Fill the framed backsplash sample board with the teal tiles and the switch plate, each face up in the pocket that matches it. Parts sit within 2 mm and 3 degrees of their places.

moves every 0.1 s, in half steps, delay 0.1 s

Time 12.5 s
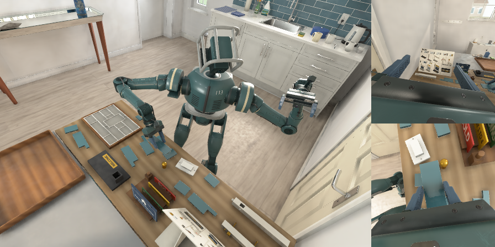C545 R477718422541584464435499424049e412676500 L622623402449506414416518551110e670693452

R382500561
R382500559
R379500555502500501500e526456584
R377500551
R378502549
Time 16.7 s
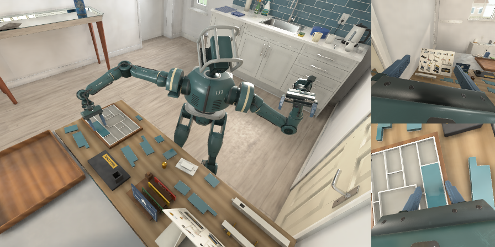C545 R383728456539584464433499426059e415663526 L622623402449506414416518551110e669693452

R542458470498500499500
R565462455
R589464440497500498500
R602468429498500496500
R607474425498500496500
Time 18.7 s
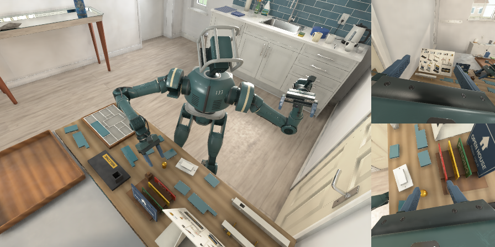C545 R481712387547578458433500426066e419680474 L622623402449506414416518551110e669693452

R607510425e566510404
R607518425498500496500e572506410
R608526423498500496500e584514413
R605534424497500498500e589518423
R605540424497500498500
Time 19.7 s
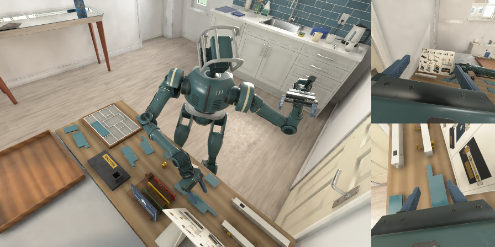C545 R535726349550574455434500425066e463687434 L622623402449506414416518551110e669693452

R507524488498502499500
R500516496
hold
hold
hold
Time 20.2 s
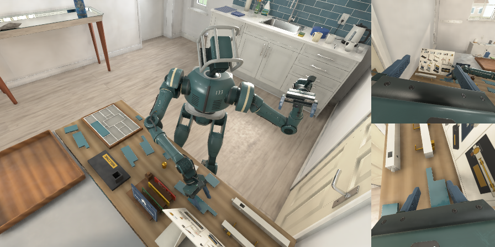C545 R539731346551573454433500426066e469689433 L622623402449506414416518551110e669693452

hold
R496504500
R490508496
R490512494
R491514495
R497516498
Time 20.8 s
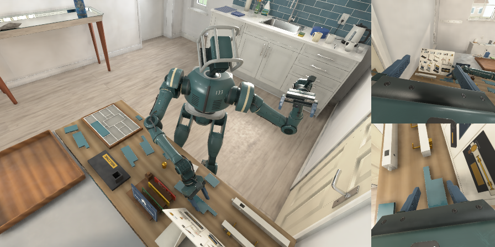C545 R537733345551573454433500426066e469690433 L622623402449506414416518551110e669693452

R498516499
R500514500
R500508500
R500504500500502500500
hold
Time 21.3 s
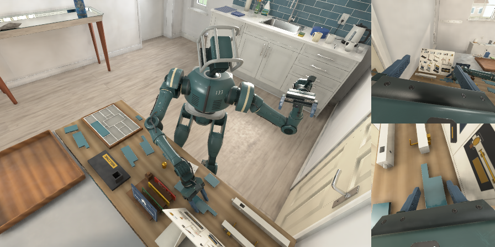C545 R537736345551573454433500426066e469692433 L622623402449506414416518551110e669693452

R500500500500500500474
hold
hold
hold
hold
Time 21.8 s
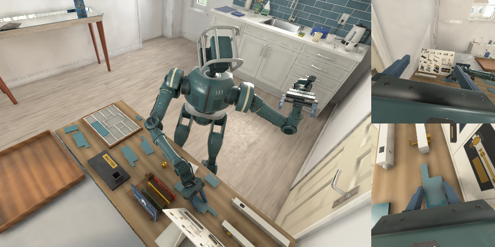C545 R537736345550573454433500426050e469692433 L622623402449506414416518551110e669693452

hold
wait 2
R500460500
R500422500
R500406500
R499418502
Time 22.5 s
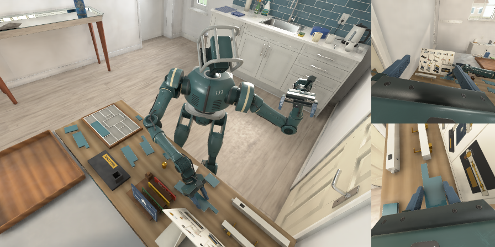C545 R537726345550573454433500426049e468688432 L622623402449506414416518551110e669693452

R498428499
R500440500
R502460501
R500474500
R500488500
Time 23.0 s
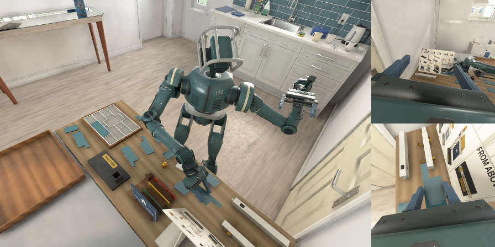C545 R537711345550573454433500426049e467679431 L622623402449506414416518551110e669693452

hold
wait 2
B499499500
B497495500
B494490500
B491484500
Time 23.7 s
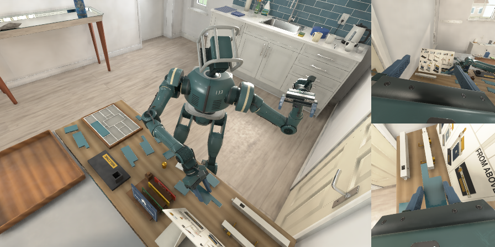C545 R537710345550573454433500426049e466679431 L622623403449506414416518551110e669693453

B488480500
B485475500
B483472500
B481468500
B479465500
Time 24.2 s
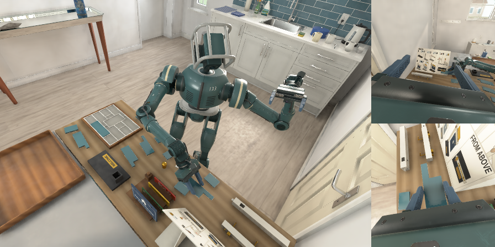C545 R527710354550573454433500426049e457679440 L613623411449506414416518551110e659693461

B478463500
B478462500
B477462500
B477462500
B478464500
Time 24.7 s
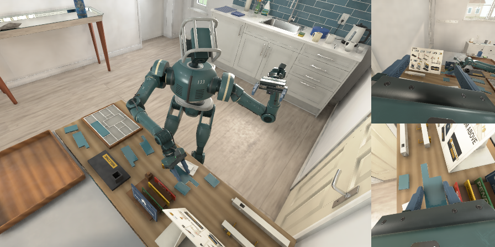C545 R511710369550573454433500426049e440679456 L596623427449506414416518551110e643693477

R500500500 B479465500
B481468500
B483471500
B485475500
B487479500
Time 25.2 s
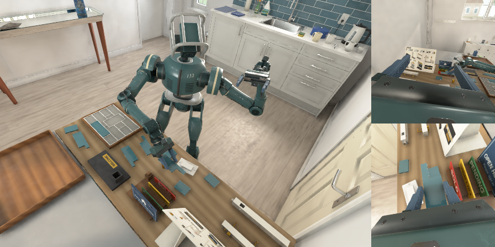C545 R496710384551573454433500426049e425679470 L581623441449506414416518551110e628693491

B490484500
B494489500
B497494500
hold
hold
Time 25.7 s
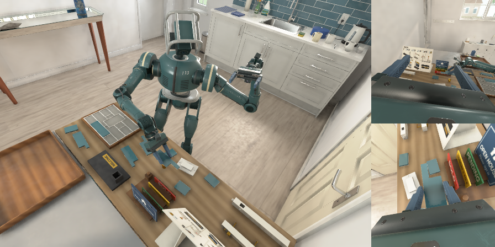C545 R489710390550573454433500426049e419679476 L575623447449506414416518551110e622693497

hold
hold
hold
R497500505
R490500513
R472500530
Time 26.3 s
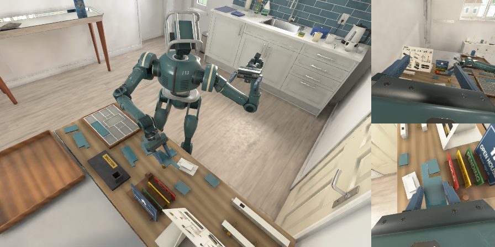C545 R489710390550573454433500426049e418679476 L575623447449506414416518551110e622693497

R452498551
R433500571
R419502589
R411500598
R408500603
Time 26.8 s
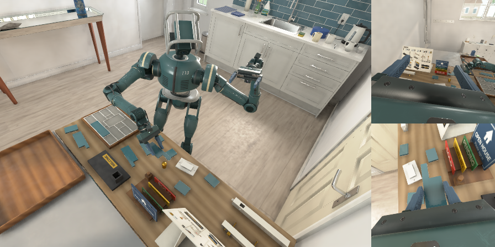C545 R476710404550573454433499426049e399681486 L575623447449506414416518551110e622693497

R408500603
R409502602
R407500602
R409500602
R410500600
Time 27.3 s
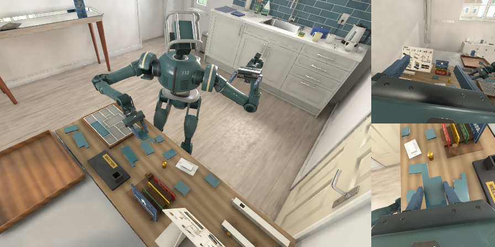C545 R452710431550573454433500426049e375682512 L575623447449506414416518551110e622693497

R407502602
R407502602
R409500602500498500500
R408500601
R407500602502498501500
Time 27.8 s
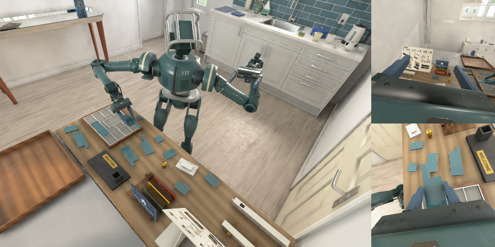C545 R429710458551573454433500426049e364673548 L575623447449506414416518551110e622693497

R408500601e528434637
R408502601e542444627
R409504599
R412508594
R424526582
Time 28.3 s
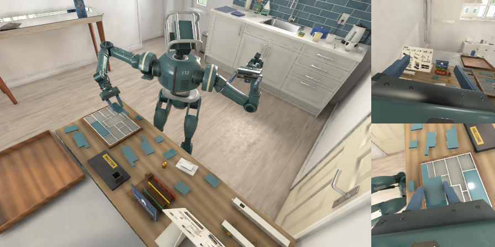C545 R405710484550573454433500426049e373658583 L575623447449506414416518551110e622693497

R440546564
R461562540
R480566521
R493556507
R496538502
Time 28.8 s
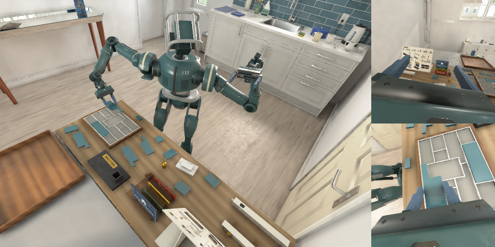C545 R392722499551573454433500425049e378655592 L575623447449506414416518551110e622693497

R499520502
hold
hold
hold
R507500504
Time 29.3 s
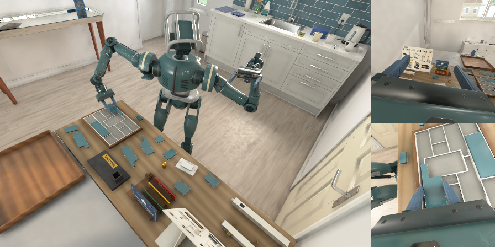C545 R392727499551573455433500425049e377655591 L575623447449506414416518551110e622693497

R514502508
R514504508500502500500
R509504505
R505506503
R502508501
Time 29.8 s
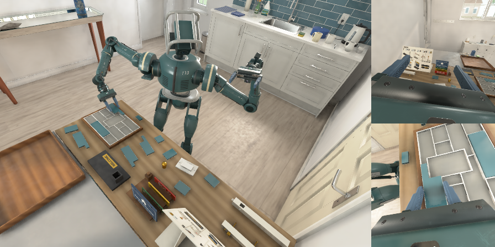C545 R394728500550573454433500426049e378655592 L575623447449506414416518551110e622693497

R500510500
R500508500
R500508500
R500508500
R500506500
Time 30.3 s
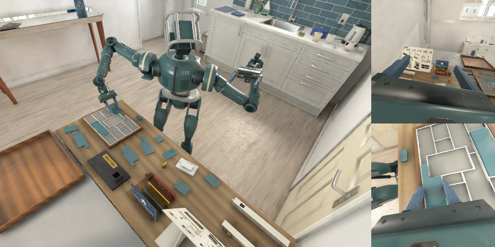C545 R394731501550573454433500426049e378655591 L575623447449506414416518551110e622693497

hold
hold
R500500500500500500510
hold
hold
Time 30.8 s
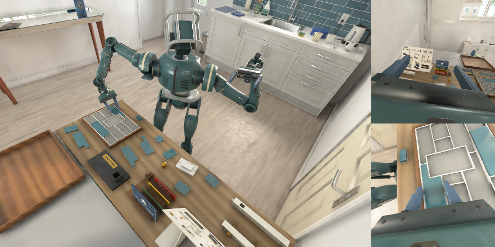C545 R394731500550573454432499426057e377655591 L575623447449506414416518551110e622693497

hold
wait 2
R504466505e511500516
R504434505
R497420498
R489434491500500500530
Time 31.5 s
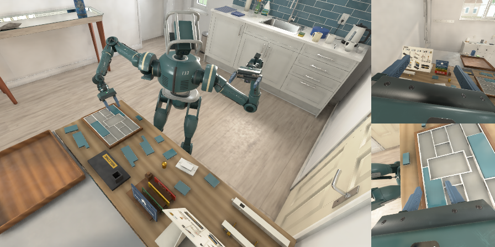C545 R394724501550573454433499426059e380655594 L575623447449506414416518551110e622693497

R471450475500504500500
R450466460500508500500
R426482441500510500500
R410494426500512500500
R402500419500514500500
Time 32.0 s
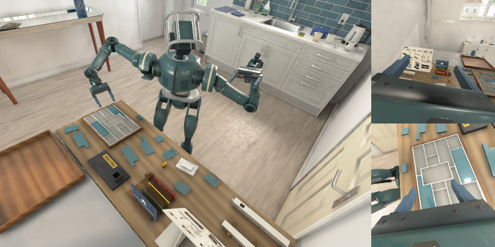C545 R384713493548574452429499429089e377655590 L575623447449506414416518551110e622693497

R397500416500514500500
R396500417500514500500
R394502416502516501500
R396506417501516503500
R400514418499516502500
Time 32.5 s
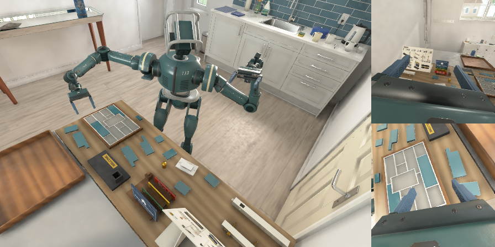C545 R357712471542574447421501438089e367665568 L575623447449506414416518551110e622693497

R417534433499512502500
R435554446501510503500
R459568468501506503500e503522445
R479570485
R490556494499502502500
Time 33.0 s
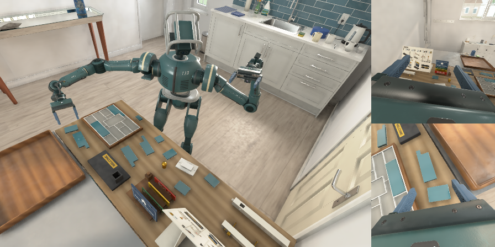C545 R338723456537574444416501446089e365674546 L575623447449506414416518551110e622693497

R497542498
R498520499
hold
hold
hold
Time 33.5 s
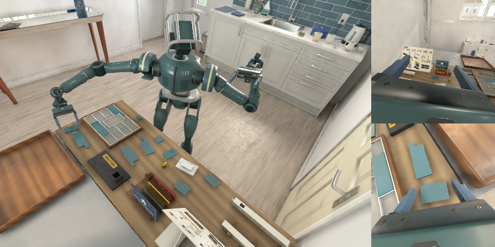C545 R337731455536574443415500447089e365677543 L575623447449506414416518551110e622693497

hold
Re502510501
Re504518505
hold
Re505522503
hold
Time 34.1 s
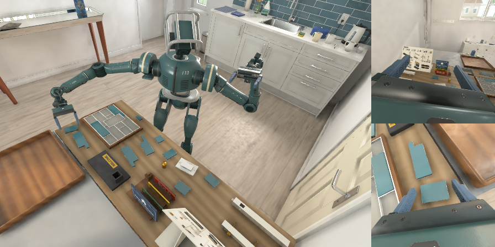C545 R337732455536574443415500447089e365679543 L575623447449506414416518551110e622693497

Re506524501
Re506524499
Re507528497
Re508526498
Re509528496
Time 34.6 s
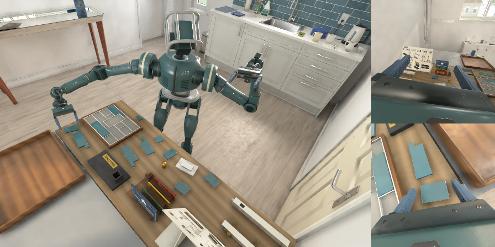C545 R337731455536574443415500447089e367686543 L575623447449506414416518551110e622693497

R500500500e510528495
Re511528493
Re512530488
R500500500e514532485
Re512524488
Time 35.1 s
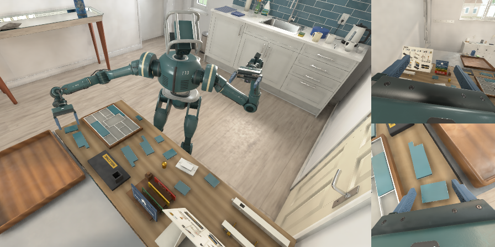C545 R337731455536574443415500447089e369693541 L575623447449506414416518551110e622693497

hold
hold
hold
R502506501500502500500
R503514502
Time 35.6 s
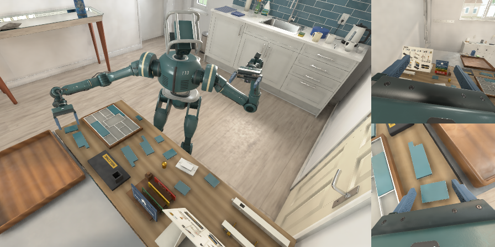C545 R337731455536574443415500447089e370696539 L575623447449506414416518551110e622693497

R503518502
R502516501
R500512500
R500508500
hold
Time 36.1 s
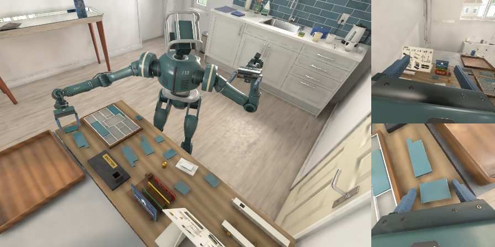C545 R338735456535574443415500447089e371697541 L575623447449506414416518551110e622693497

hold
R500500500502500501474
hold
hold
hold
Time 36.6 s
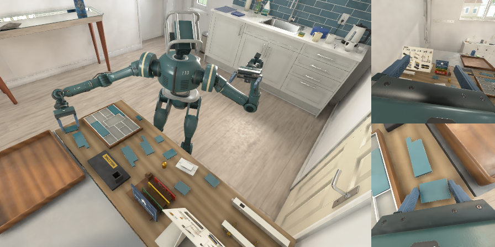C545 R338735456535575444415500447073e371697540 L575623447449506414416518551110e622693497

hold
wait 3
R500488500
R500476500
R501470503500504500500
R506470506498512499500e497500531
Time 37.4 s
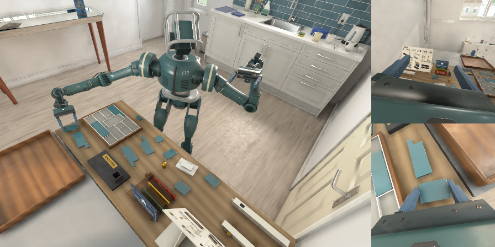C545 R338732456535575444415500447072e370697541 L575623447449506414416518551110e622693497

R512474515498524499500
R521478520500536500500
R526480523500544500500e503498591
R529482525500548500500e512508583
R530490528499552497500
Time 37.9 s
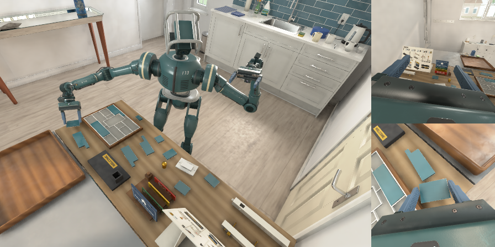C545 R342726460517575436403499474072e370696557 L575623447449506414416518551110e622693497

R532492532499556497500
R536496534501560498500
R536496534500562500500e529532541
R535500535500564500500e528536527
R533504534499564497500
